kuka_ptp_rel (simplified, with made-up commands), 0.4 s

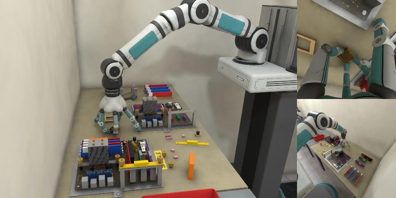R joints -15 62 63 0 54 -45, 723 173 817, 0 0 -100, 50 87 0, 36, tips 0 -26 146, 98 -32 141, 15 22 146, -15 22 146, -100 -32 140. Torso joints 673. Base. Camera 760 1122 1332, -17 -91 -38, -98 18 1

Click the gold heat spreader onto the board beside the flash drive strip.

PTP_REL {A1 0.11, A2 -4.89, A3 2.20, A4 -0.08, A5 2.83, A6 3.33}
GRIP(21.5)
SET_index({index_x -5.5, index_y 1.3, index_z 3.1})
SET_middle({middle_x 1.0, middle_y 0.3, middle_z 0.8})
SET_ring({ring_x -1.2, ring_y -0.7, ring_z 0.8})
SET_little({little_x 3.3, little_y 1.0, little_z 2.2})
